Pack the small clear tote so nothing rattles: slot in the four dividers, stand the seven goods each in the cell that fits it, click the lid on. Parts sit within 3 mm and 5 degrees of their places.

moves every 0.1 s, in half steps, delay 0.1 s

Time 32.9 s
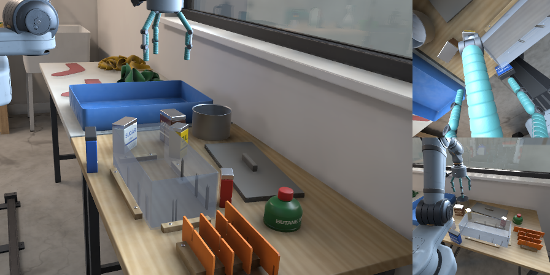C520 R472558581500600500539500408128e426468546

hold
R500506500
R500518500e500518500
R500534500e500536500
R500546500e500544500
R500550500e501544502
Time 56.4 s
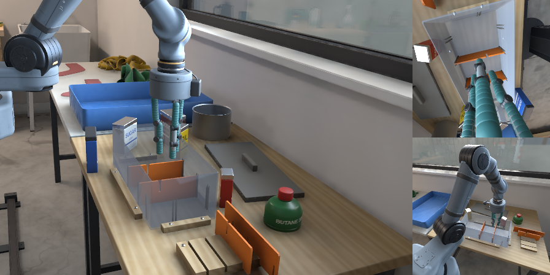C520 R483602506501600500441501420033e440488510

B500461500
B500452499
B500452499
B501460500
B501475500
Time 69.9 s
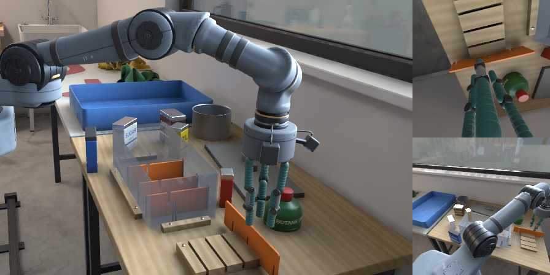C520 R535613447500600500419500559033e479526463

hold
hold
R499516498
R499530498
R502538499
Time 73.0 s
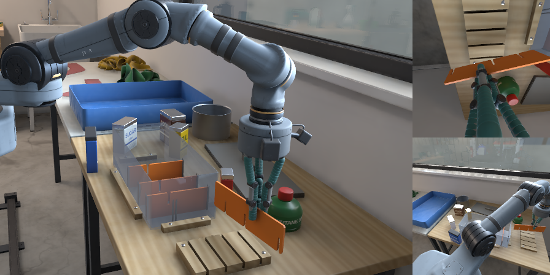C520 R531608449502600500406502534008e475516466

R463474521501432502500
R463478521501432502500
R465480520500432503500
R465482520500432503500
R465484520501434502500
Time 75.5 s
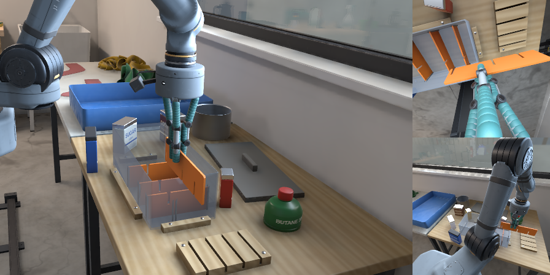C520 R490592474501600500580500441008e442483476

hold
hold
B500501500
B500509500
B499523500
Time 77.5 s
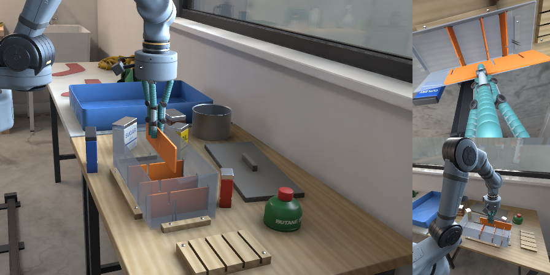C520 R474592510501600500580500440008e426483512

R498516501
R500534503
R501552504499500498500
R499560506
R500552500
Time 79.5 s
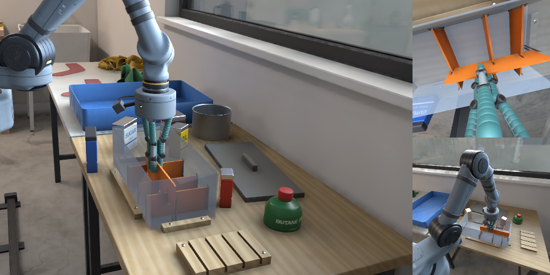C520 R474617510501600500580499440008e443493512

R500524500
R500526500
R500528500
R500526500
R500516500
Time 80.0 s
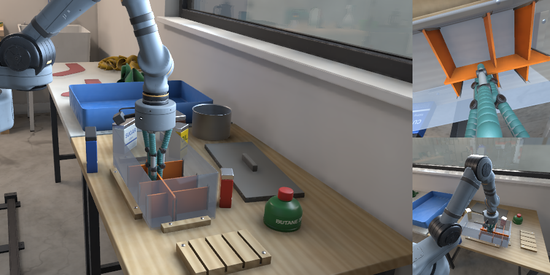C520 R474624510501600500580499440008e447497512

hold
hold
R500502500500498500525
hold
hold
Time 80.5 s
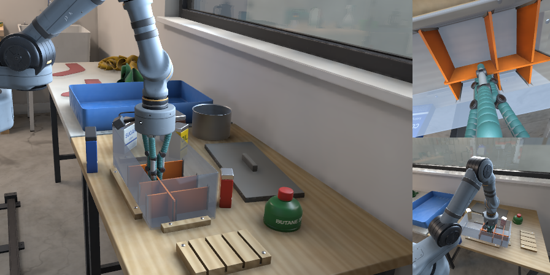C520 R474626510501600500581499441012e448498512

hold
hold
hold
R500496500
R500482500
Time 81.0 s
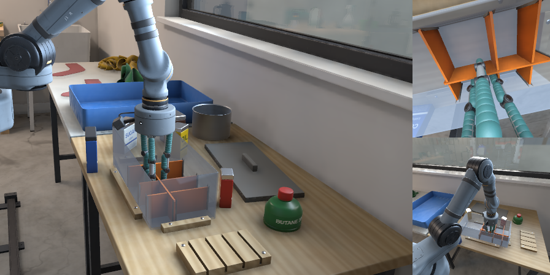C520 R474626510501600500581499441033e448498512

R499466498
R499452498
R500442500
R501434502
R500432500
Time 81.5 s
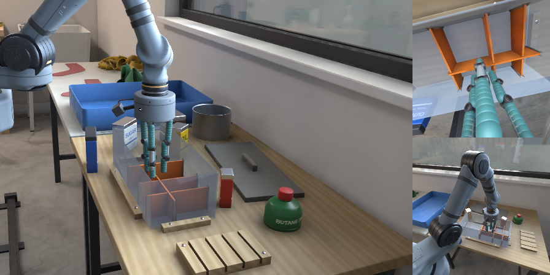C520 R474613510502600500581499441033e438490512

R500442500
R500456500
R500478500
hold
hold
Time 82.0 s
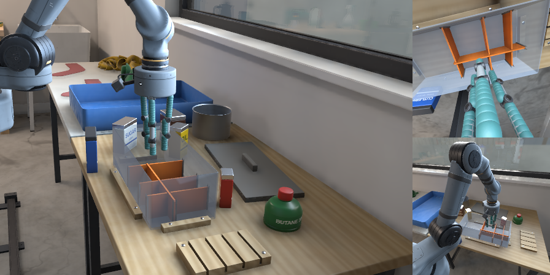C520 R474602510501600500581499441033e432486512

hold
hold
R504498525502498499510
R510498551503494495500
R515496583504488492500
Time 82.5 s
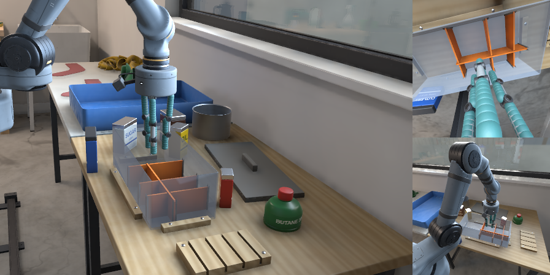C520 R475602513502600501581499442034e432486513

R518496606505484491500
R519496618507482489500
R522496621508480488500
R523494622508480488500
R522494625507482487500
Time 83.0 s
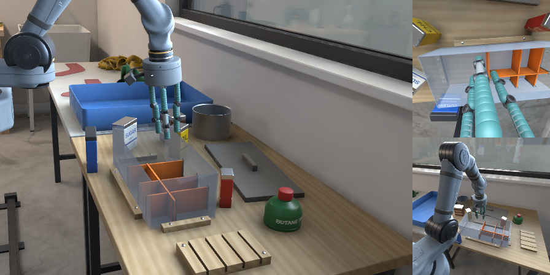C520 R480600543511599507589493456043e431486527

R521494626507482487500
R520494625507480487500
R520494622506480485500
R523494622506482485500
R522494625506482485500
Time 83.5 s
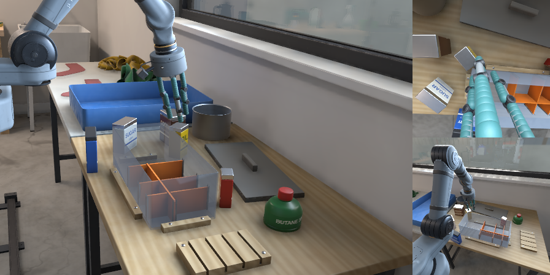C520 R486599581522596516595483473043e431490548

R521494623504482486500
R521494623505482483500
R523494622505482483500
R523494622505482483500
R524494624505484483500
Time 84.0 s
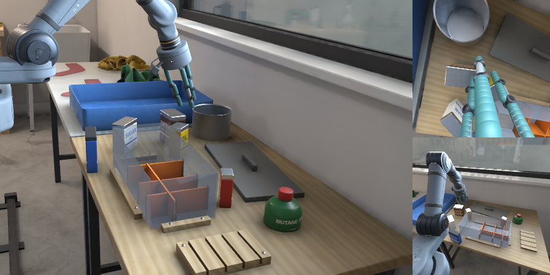C520 R492597615531592523595471488043e431497566

R524496624504484482500
R523500622504482482500
R522504618502484483500
R522508605502486483500
R518516580503488488500
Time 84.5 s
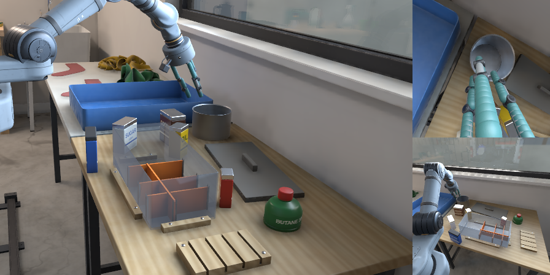C520 R497598645539587529591459501043e431509582

R513520548503492490500
R511514520
hold
hold
R500500500
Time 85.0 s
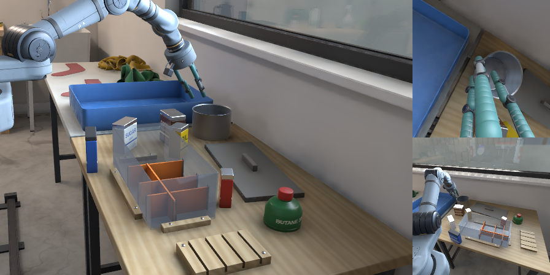C520 R499601654542585532589454505043e431518589

R501504502
R505520503
R509536505
R511546507
R512548508
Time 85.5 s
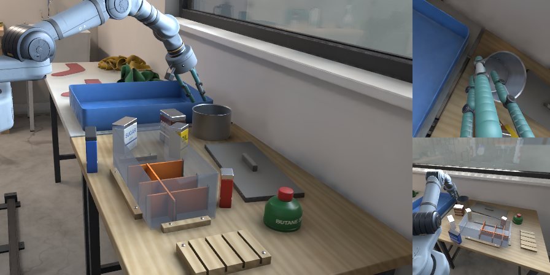C520 R501607655542585532589454505043e432524591

R513548507
R512542506
R507524502
R501508502
hold
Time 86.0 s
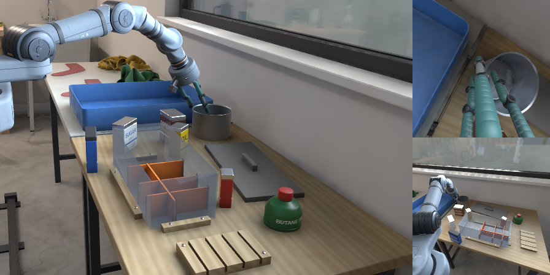C520 R503616656542585532589454505043e434532593

hold
R500500500500500500460
R500500500500500500460
R500500500500500500460
R500500500500500500463
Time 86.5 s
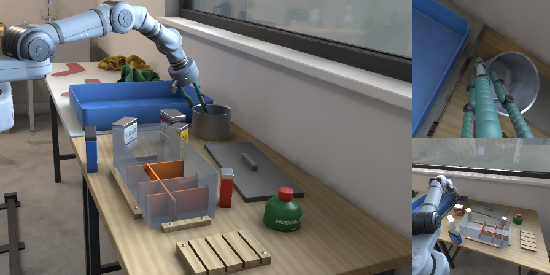C520 R503616656542585532589454505029e434532593

hold
hold
hold
hold
hold
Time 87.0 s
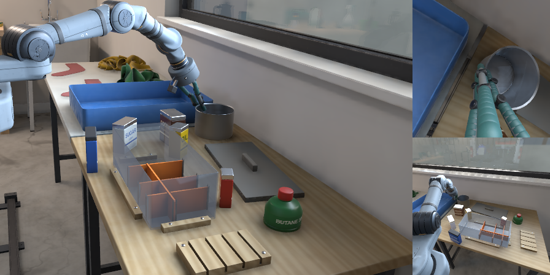C520 R503616656542585532589454505008e434532593

hold
R500496500
R500478500
R502452499501502502500
R500422490501506504500
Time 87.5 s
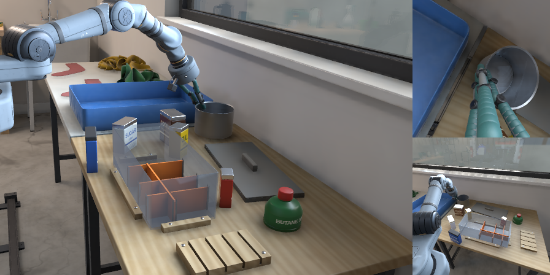C520 R503612656542585532589455504008e434529592

R495400478503512508500
R491396459504526515500
R486402440506538523500
R483420427506548531500
R483442417505554532500
